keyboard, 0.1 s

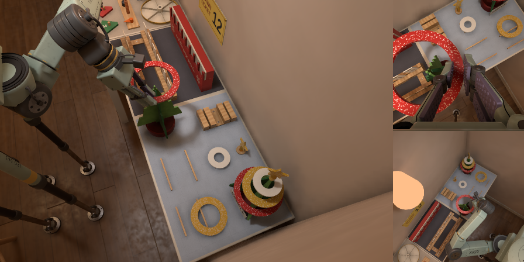R -106 578 396, 50 87 -4, -14 3 -99, 16. Base. Camera 859, 4 89 45, 100 -4 0

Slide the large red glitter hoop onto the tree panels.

> a2 f6 e3 x16
